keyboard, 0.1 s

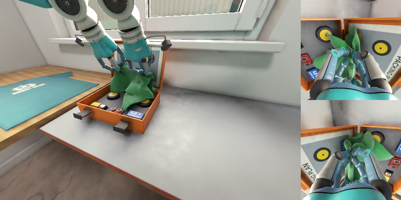R -21 111 373, 19 84 51, -87 38 -31, 5, tips 0 -7 125, 11 0 122, 0 11 117, -10 0 117. L -133 109 413, 19 84 51, -45 -38 81, 3, tips 0 6 122, 12 0 122, 0 -11 116, -13 0 119. Base. Head 0 33. Camera 262, 0 55 84, 100 0 0

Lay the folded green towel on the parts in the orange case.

R> a6 f9 s16 k2 j1 x5 L> a6 f9 s16 k2 j1 x3
